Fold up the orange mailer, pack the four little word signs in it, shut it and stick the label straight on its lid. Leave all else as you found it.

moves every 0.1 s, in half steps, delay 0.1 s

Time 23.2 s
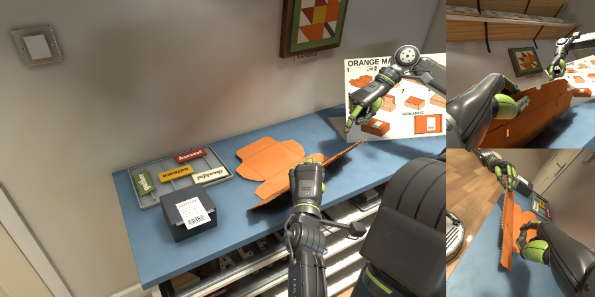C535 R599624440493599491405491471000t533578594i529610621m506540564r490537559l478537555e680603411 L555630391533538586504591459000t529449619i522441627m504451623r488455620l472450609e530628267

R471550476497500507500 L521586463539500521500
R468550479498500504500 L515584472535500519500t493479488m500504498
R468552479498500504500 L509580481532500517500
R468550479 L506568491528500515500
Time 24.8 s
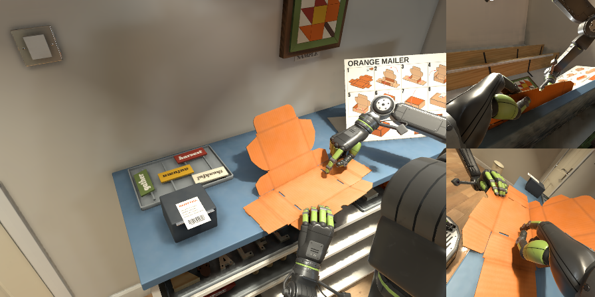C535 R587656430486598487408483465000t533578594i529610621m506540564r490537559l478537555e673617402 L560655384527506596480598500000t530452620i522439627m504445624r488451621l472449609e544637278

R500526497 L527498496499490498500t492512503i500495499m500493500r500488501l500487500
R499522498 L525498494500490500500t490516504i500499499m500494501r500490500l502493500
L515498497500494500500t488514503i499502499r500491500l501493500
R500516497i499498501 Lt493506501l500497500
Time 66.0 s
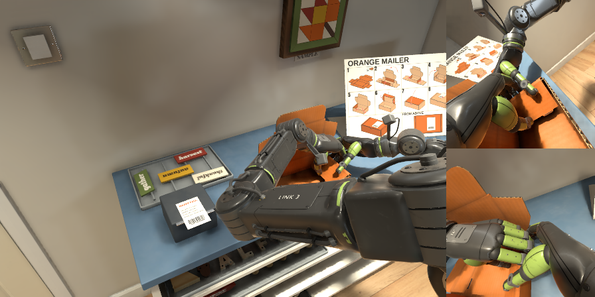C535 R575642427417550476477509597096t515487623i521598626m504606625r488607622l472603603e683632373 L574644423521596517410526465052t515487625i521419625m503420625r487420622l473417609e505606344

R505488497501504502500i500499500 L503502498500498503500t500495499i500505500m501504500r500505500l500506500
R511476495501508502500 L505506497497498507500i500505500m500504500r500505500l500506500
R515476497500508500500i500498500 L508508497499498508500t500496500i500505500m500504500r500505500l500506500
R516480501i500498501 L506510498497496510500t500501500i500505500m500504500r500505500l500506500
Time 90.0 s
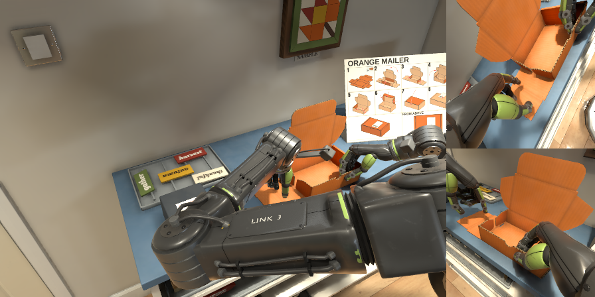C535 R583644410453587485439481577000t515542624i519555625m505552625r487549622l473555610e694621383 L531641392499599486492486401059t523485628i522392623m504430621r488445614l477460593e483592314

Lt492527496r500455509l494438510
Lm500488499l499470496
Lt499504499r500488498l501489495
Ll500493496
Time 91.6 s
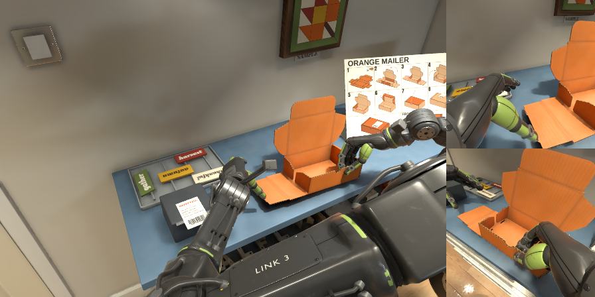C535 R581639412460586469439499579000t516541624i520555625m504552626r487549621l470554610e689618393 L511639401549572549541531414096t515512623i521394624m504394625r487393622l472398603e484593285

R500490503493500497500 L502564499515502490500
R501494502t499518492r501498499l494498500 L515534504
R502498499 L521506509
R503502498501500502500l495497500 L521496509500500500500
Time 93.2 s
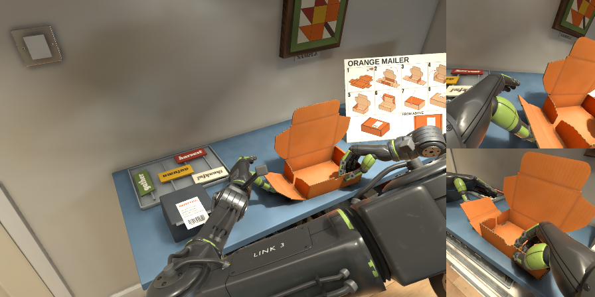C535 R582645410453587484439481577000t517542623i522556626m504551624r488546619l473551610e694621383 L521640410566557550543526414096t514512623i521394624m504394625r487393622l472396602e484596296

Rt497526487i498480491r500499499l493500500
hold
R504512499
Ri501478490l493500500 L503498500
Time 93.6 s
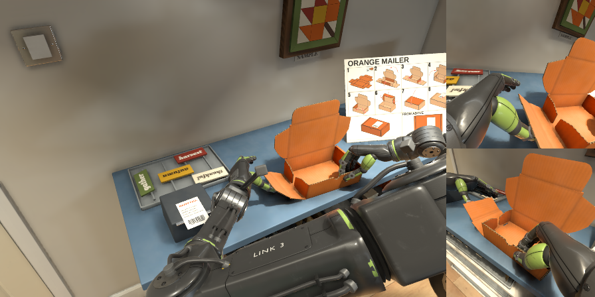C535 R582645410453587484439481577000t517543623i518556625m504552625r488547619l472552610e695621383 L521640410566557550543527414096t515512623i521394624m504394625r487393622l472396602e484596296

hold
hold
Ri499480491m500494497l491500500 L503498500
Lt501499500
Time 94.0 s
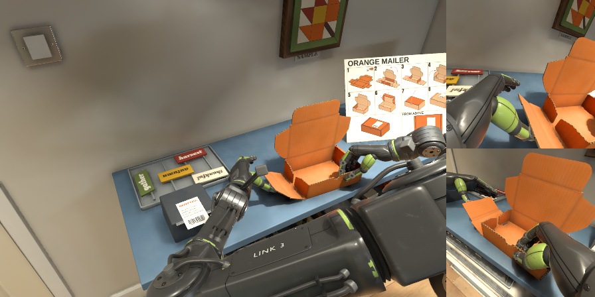C535 R582645410453587484439481577000t517543624i521556626m505551625r488546619l473553610e695620383 L521640410566557550543526414096t515512623i521394624m504394625r487393622l472396602e484596296

Rt497525487i500479490l490500500 L503498500
Rt497525487i503477488l491499499 Lt501498500
Ri502478489 Lt501497500
Ri499481491l489499499 Lt501497501
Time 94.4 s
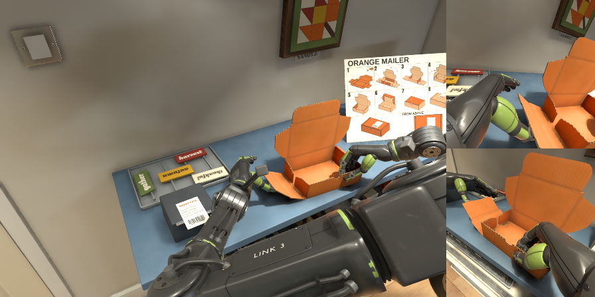C535 R583645410453587484439481577000t517543623i521556625m504551624r488547619l473553610e695621383 L521640410566557550543526414096t515510623i521394624m504394625r487393622l472396602e484596296

hold
Rt496525488i501479490r501498499l488499500
Rt496524488i503477489l489499499 Lt502499500
hold
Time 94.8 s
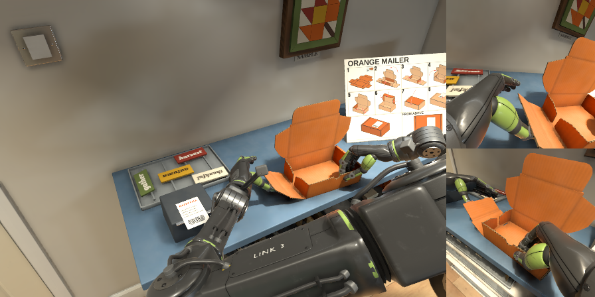C535 R582645410453587484439481577000t516543623i519556625m504552625r488547619l471555610e695621383 L521640410565557550543527414096t515508623i521394624m504394625r487393622l472396602e484596296

Ri501479490m501494498r500498499l488498499 Lt502500500
Ri499480491 L506498505498502497500
L512502514489508491500
L515504521482512485500
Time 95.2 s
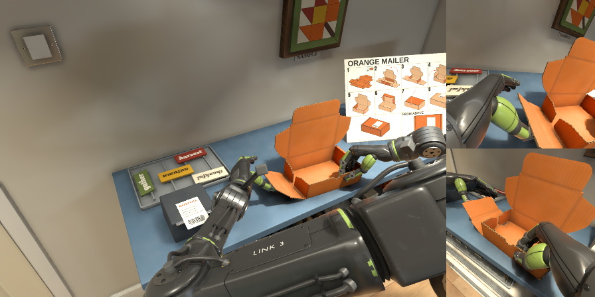C535 R583645410453587484439481577000t517542624i525556626m505551625r488546619l472555610e695621383 L522640411569556546541522412096t515509623i521394624m504394625r487393622l472396602e482593300

Rt495526487i495485494m500496498l485498499 L513504522481512484500t502499500e479434571
Ri494487495 L517504520482510485500e490452559
Ri495484493 L526504516485506486500e499480544
Rt496525488i497480491 L535504515491502484500
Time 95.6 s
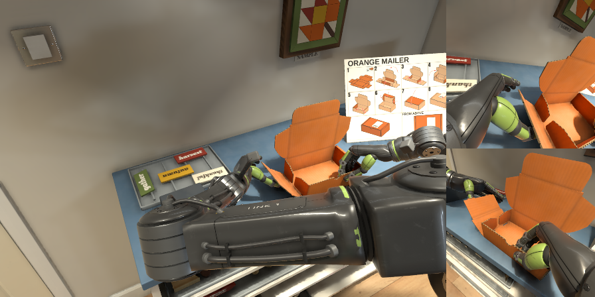C535 R582645410453587484439481577000t516543623i522557626m505552625r488547619l470557611e694621383 L526641415578552534536507407096t516509623i521394624m504394625r487393622l472396602e479582313

L540504516496500488500
Rt497524488i500478490 L540506516500500490500
Ri503476488 L537506511503500490500
Ri502477489 L530506508505500489500
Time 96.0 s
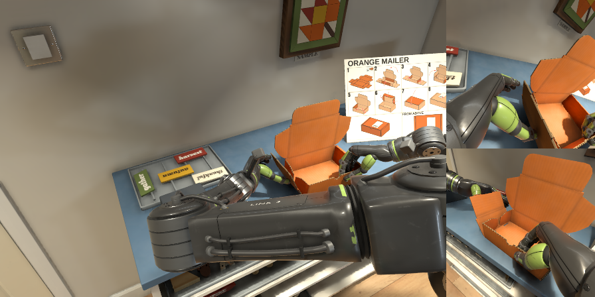C535 R582645410453587484439481577000t516543623i520556626m505553625r488547619l469557611e695621383 L534642418583545533536503407096t518509623i521394624m504394625r487393622l472396602e482587316

Ri500479491 L524506510504500488500
L516500506502500482500
L511500495496498476500t499499500
Ri502477489 L511496488490498472500t499499500
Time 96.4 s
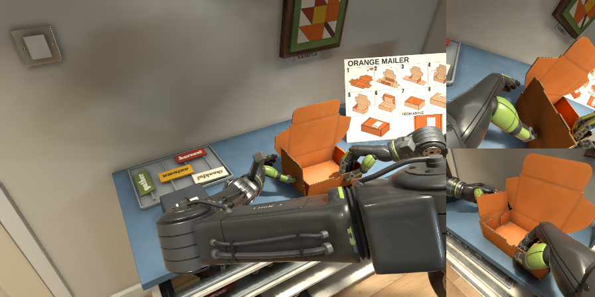C535 R582645410453587484439481577000t515543623i516556625m505552625r488547619l468557611e695621383 L538642418588533533536498407096t516508623i521394624m504394625r487393622l472396602e483591318

L508490487485498472500
Ri501478490l490495498 L504486492480496475500
Ri499481491m500495498 L502482496480494482500
L504484499484494487500
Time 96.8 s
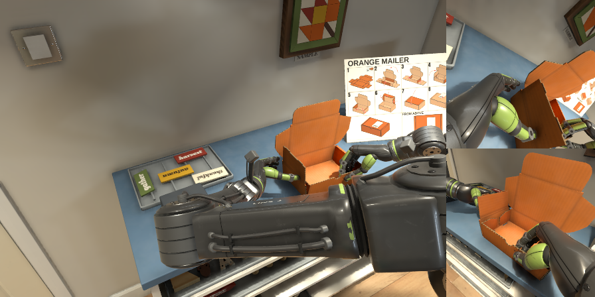C535 R583645410453587484439481577000t517542624i523556626m505552625r488546619l471557610e695620383 L539640416592522532536482409096t515508623i521394624m504394625r487393622l472396602e482588318

Ri495485494m500496499 L510490503488494494500
Rt497528487i491489496m500498500 L515496504493494497500
Ri493486494m500498499 L520500503500494500500t502500500
Rt499525488i497480491m500496498 L521502502504492502500
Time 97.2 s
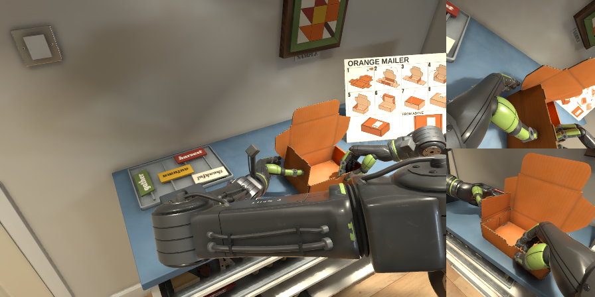C535 R582645410453587484439481577000t515543623i522558626m504553626r488547619l468557610e695620383 L542638417592520535539474412096t516508623i521394624m504394625r487393622l472396602e482589317

L521504502505492504500
L520508501508494504500
Rt499527487i491486494l489495499 L517510503512496506500
L512514504515496507500
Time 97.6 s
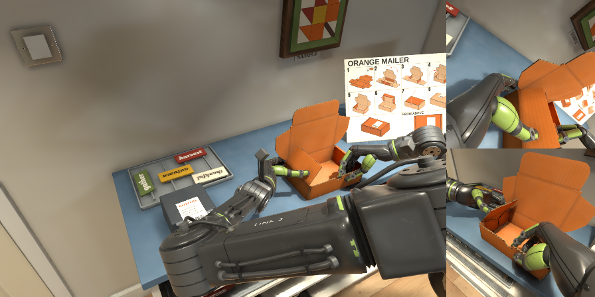C535 R583645410453587484439482577000t516541624i528556626m504551625r488546619l470557610e695620383 L545639417590520540543480412096t519509622i521394624m504394625r487393622l472396602e486599312

Ri492483493 L508514501515494507500t496499500
Rt500526488i495480491l492494498 L503514498511494512500
L500508497501494519500t492499500
L499502498491494526500t490499500
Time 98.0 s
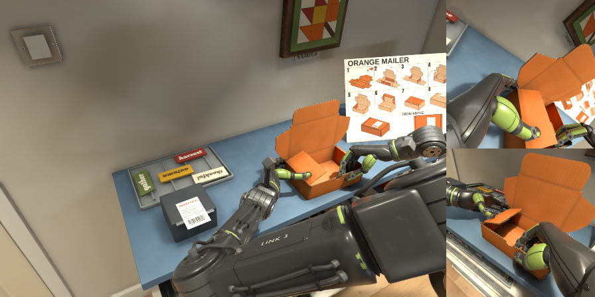C535 R583645410453587483439481577000t515542624i524557626m504552625r488547619l469556610e695620383 L546641417586524544548489413096t522509623i521394624m504394625r487393622l472396602e490607307

L499500498488496528500t489499500
L497500500488496528500t488499500
L496500498488496528500t488499500e514520492
L496500498490496524500t489499499
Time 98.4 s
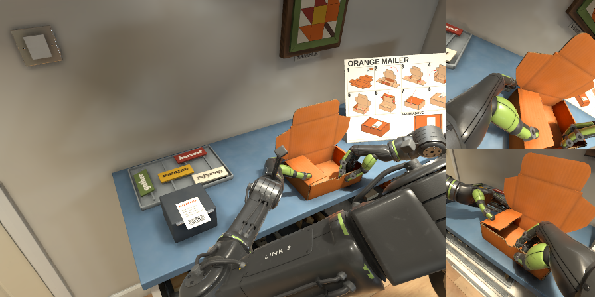C535 R583645410453587483439481577000t515542624i524557626m504552625r488547619l469556610e695620383 L545641416578544544553490416096t517508623i521394624m504394625r487393622l472396602e492610305

Lt490499499
Rt501526488i495479490l493495499
hold
Lt494499500
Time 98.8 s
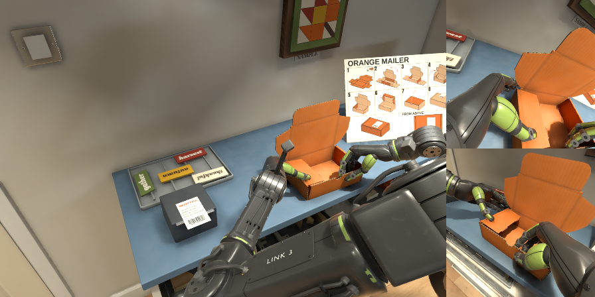C535 R583645410453587483439481577000t515541624i526557626m504551625r488546619l469555610e695620383 L544641416576549543554491416096t514508623i521394624m504394625r487393622l472396602e493611305

hold
hold
hold
Lt495499499
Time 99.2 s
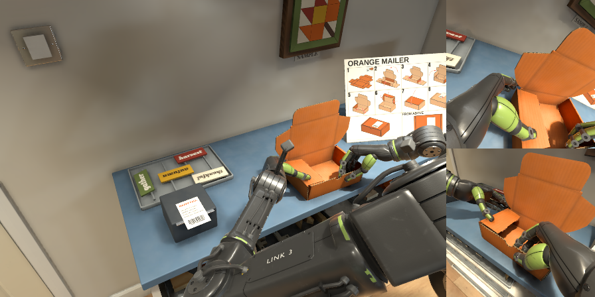C535 R583645410453587483439482577000t515541624i526557626m504551625r488546619l469555610e695620383 L544641416576549543554491416096t514508623i521394624m504394625r487393622l472396602e493611305

hold
Rt502526488i494478490l494495498
Lt495499500
Rt502525489l495496499
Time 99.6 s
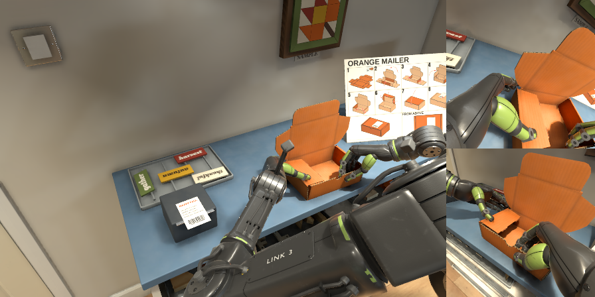C535 R583645410453587483439481577000t515541624i520555625m504552625r488546619l470554609e695620383 L544641416576549543554491416096t515508622i521394624m504394625r487393622l472396602e493611305

R500510500t501512495i501490496m500498499r500499500l499499500
R500506500t500499500i504501500m500501500r500501500l500501501 Lt495499500
R500502500t500498500i504503500m500502500r500502500l500502500 Lt496499500
R500496500t499496500i502505500m500504500r500504500l499505500 Lt496499500
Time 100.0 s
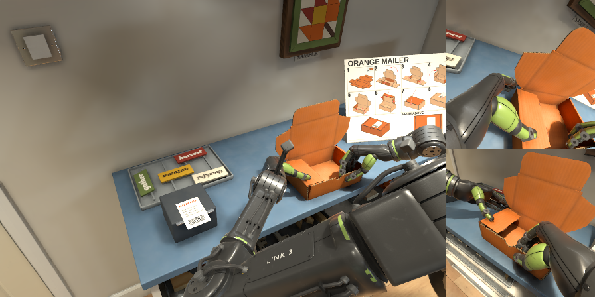C535 R583645410453587483439482577001t516539624i523558626m504553625r488547619l471555610e695620384 L544641416576549543554491416096t515508623i521394624m504394625r487393622l472396602e493611305

R504482499t499488500i501511500m500512500r499514501l499517499
R512468504t499476500i499521499m500524500r499525502l501529498
R516456506500500500500t500478500i498519500m500520500r500522502l501521499
R515448504t500486500i498511500m500515500l502511499 Lt496499500
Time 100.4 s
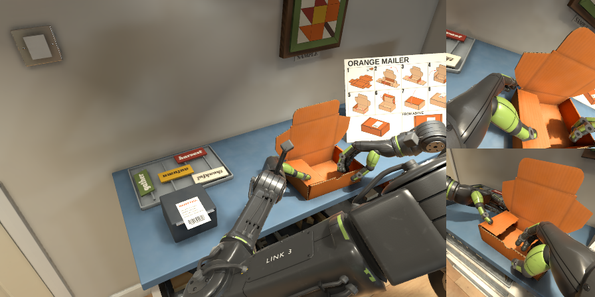C535 R585639410453587482439483577042t515519624i523577625m504574626r487570621l471581609e696618385 L544641416576549543554491416096t515508623i521394624m504394625r487393622l472396602e493611305

R500456507507486500500r500510501
R479474512519464499500l501501500
R467488516527450496500r500505500
R465490517529448496500
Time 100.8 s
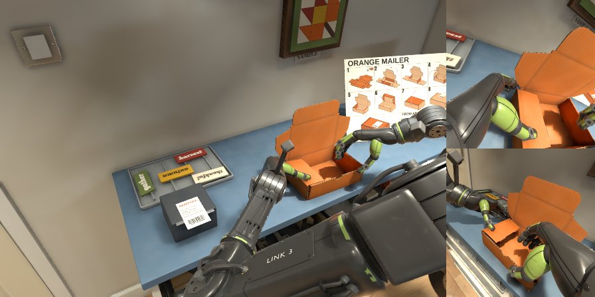C535 R582633413458589483423476559052t515513624i521580625m504580626r487580622l472583609e695612395 L544641416576549543554491416096t515508623i521394624m504394625r487393622l472396602e493611305

R466490514528446498500
R465490513528446498500 Lt496499500
R464490515529446499500
R465490513529446499500
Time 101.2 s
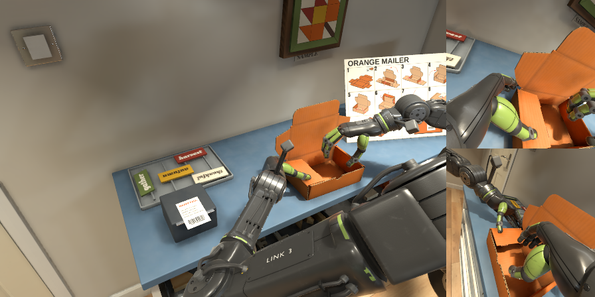C535 R574631416467593487407469518052t515513624i521580625m504580626r487581622l472583609e687605406 L544641417576549543554491416096t515509623i521394624m504394625r487393622l472396602e493611305

R465488513530446498500
R465488513529446496500
R461492508526452502500
R456496499519460509500
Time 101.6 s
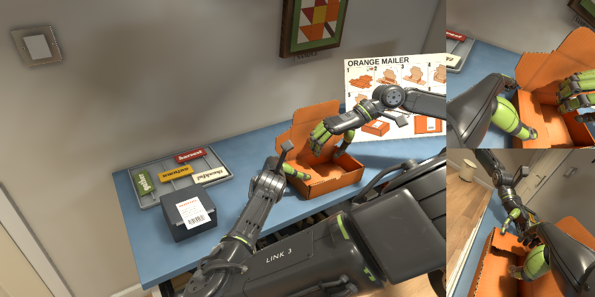C535 R566630419471596495408471476052t515513624i521580625m504580626r487581622l472583609e674602414 L544641417576549543554491416096t516509623i521394624m504394625r487393622l472396602e493611305

R445502488508474521500
R431510475494490533500
R441522475491498529500
R468532486495502513500 Lt496499500
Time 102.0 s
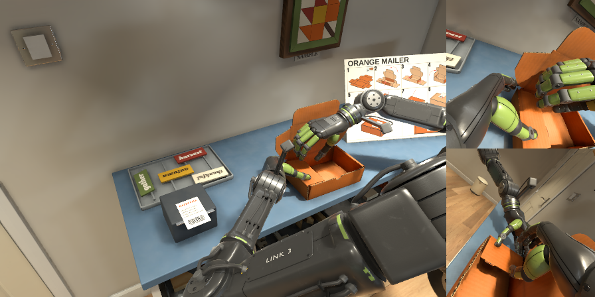C535 R553632415455589490418455465052t515513624i521580625m504580626r487581622l472583609e665610411 L544641416576549543554491416096t516509623i521394624m504394625r487393622l472396602e493611304

R488534494500502503500
R495532496502500496500
R496528498506500488500
R495528496509500481500e483484514
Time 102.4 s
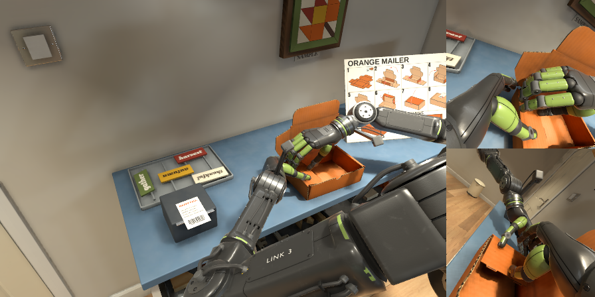C535 R550639414457590492417457465051t515515624i521580625m504580626r487581622l472583609e662612409 L544641416575549543554491416096t515508623i521394624m504394625r487393622l472396602e493611304

R492528496508500477500 Lt497499500
R492526496510500476500
R494518495507500483500t500497501
R498506497504500492500t500498500
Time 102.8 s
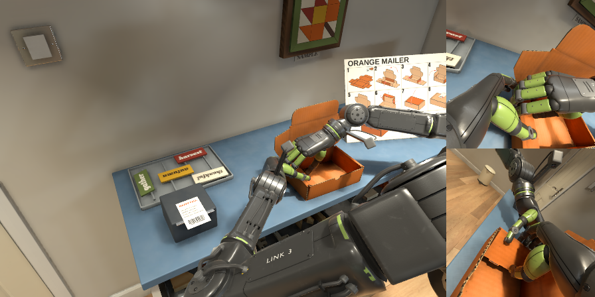C535 R549644414472596498411473463052t515514624i521580625m504580626r487581622l472583609e657608413 L544642417575549543554491416096t513508623i521394624m504394625r487393622l472396602e493611304

Lt500501500
Lt501501500
Rt501499500 Lt501499500
Lt501502500
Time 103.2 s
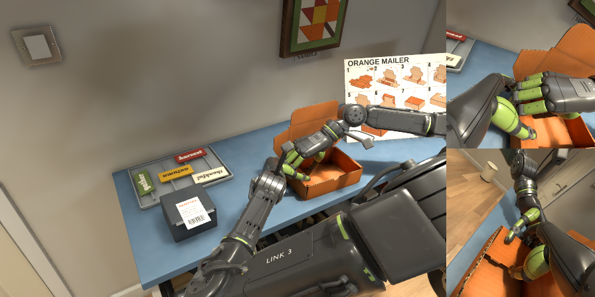C535 R549645414473596498411475462053t515513624i521580625m504580626r487581622l472583609e657608413 L544642416575550543554491416096t514508623i521394624m504394625r487393622l472396602e493611304

R502500499 Lt501504500
hold
hold
Rt501500501
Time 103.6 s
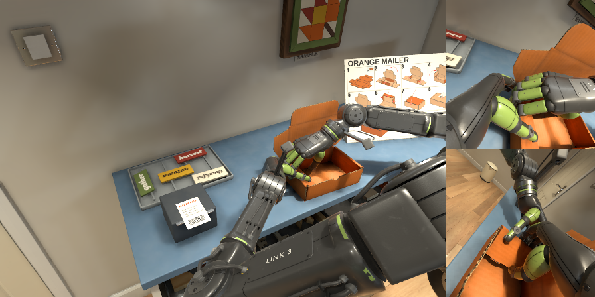C535 R549645414473596498411474462053t515513624i521580625m504580626r487581622l472583609e657608413 L544642416575549543554491416096t515512623i521394624m504394625r487393622l472396602e493611304

R500500497500502500500t500505500i500495500m500495500r500495500l500493500 L500494497
R495504496502502496500 L496484491500498500500
R489508495504502492500i500495500m500495500r500495500l500493500 L492476486i501500500
R488508496504502492500t500505500i500494500m500495500r500501500l500494500 L488476486500498500500
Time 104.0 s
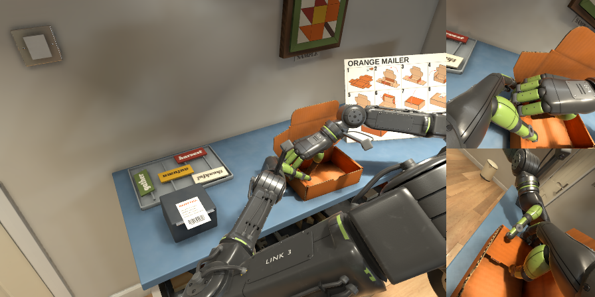C535 R548646413476597500410478463045t515515624i521575626m504576626r487576622l472577609e655608413 L543639415575550544555491417096t515512623i520394624m504394625r487393622l472396602e492610303

R490510497503502490500m500495500l500498500 L486480490i502501500
R493508497503500490500t500499500i500494500m500494500 L485490493
R496506498504500492500i500494500m500494500 L488496494
R499506498504498492500i499500500m500497500
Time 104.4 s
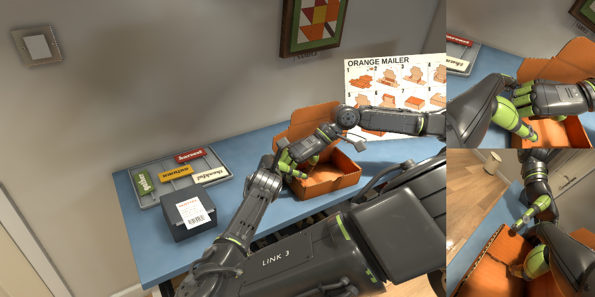C535 R546648413483598502408485463039t515515625i522569626m504569626r487579622l472575609e651607414 L539637413575550545555491417096t515512623i522394624m504394625r487393622l472396602e490607301

R500506497504498492500t501514498i499496499m500499499r500499500l500498500 L500498497
R500506497503498490500t502529494i499490497m500497498r500497500
R500504497503498490500t502527494i500488497m500496498l500498500 Li500501501
R500506500506498491500t501520495i500484496m500491498r500496499l500498500
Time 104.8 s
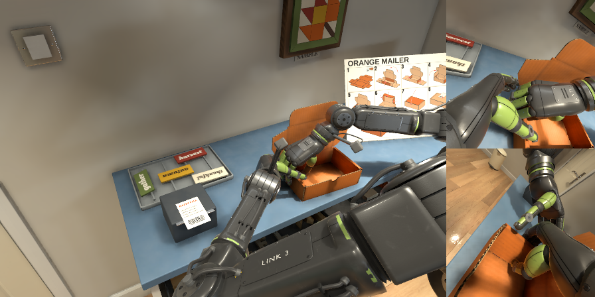C535 R546649413490599505408492461018t516533622i521565625m504566624r487576622l472573609e647605414 L539637413575549544555491417096t515512623i522394624m504394625r487393622l472396602e490607300

R500506500504498492500i500482494m500491498r500496499
Rt500515495l500498500 Li499500500
Rt501518494i499482494m500493498r500497500l500498500
R506506501t501520493m500493498
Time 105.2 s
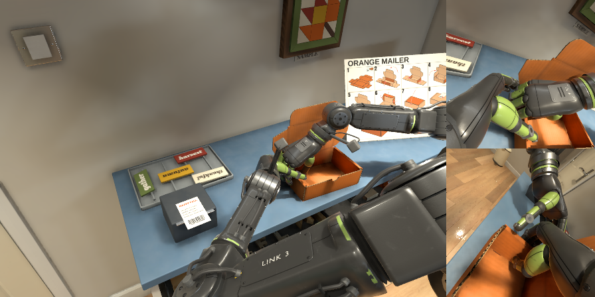C535 R546649413493600507408496460016t516532622i521563624m504563624r487572621l472571609e645604415 L539637413575549545555491417096t515512623i521394624m504394625r487393622l472396602e490607300

Rt501521493i499482494r500497500l500498500
Rt501522492i499481493m501492497
R506506501502500499500t501523491r500497500l500498500
R506506501504500495500
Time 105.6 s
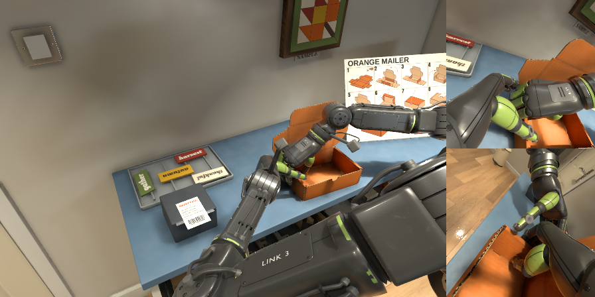C535 R546649413493600507408496461016t516532623i521563625m504563624r488569621l472569609e645604415 L539637413575549545555491417096t515512623i521394624m504394625r487393622l472396602e490607301

R506506501503500493500t501525490i499480492m500491496r500497500l500498500
R506506501499500498500
R506508501498500504500i499479492r500497500
hold
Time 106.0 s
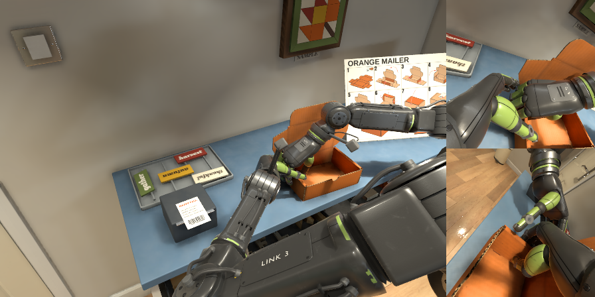C535 R546649413494600507408497461015t516532623i522562625m504563624r488566621l472567609e645604415 L539637413575549545555491417096t515512623i521394624m504394625r487393622l472396602e490607301

Rr500497500l500499500
R506508501500498500500
Rr500497499l500499500
hold
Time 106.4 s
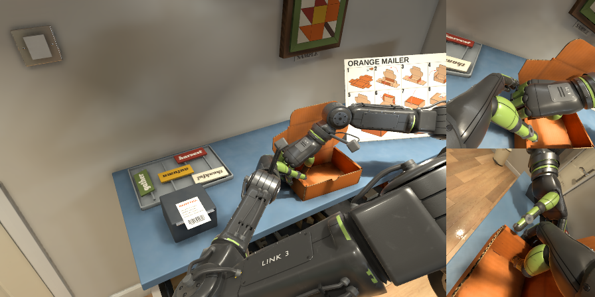C535 R546649413493600507408496460015t516532623i523562625m504562624r487563621l473566609e645604415 L539637413575549544555491417096t515512623i521394624m504394625r487393622l472396602e490607301

R506508501500500497500
R504506499503500493500
R504504499505500489500
R504504499505500487500
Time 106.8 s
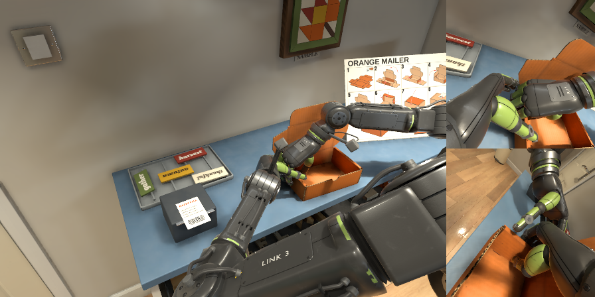C535 R546649413497600509408501460015t516532623i523562625m504562624r487563620l473566609e643603415 L539637413575549545555491417096t515512623i521394624m504394625r487393622l472396602e490607301

R504502499505500489500
R506504501500498503500
R507504500495498511500t500526489m500492497l500499500
R508506501494500512500t501529488i497480492m500490497r500499500
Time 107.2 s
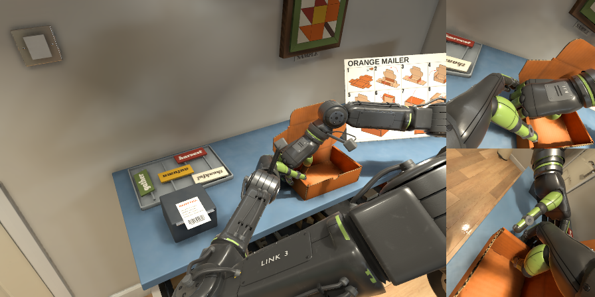C535 R546649413497600509408501460013t516532623i523560624m504561624r487562620l473566609e643603415 L539637413575549544555491417096t515512623i521394624m504394625r487393622l472396602e490607300

R506508501497500510500
Rt501526490i498480492m501489496r501498500l500499500
Ri500479491m501489495
hold
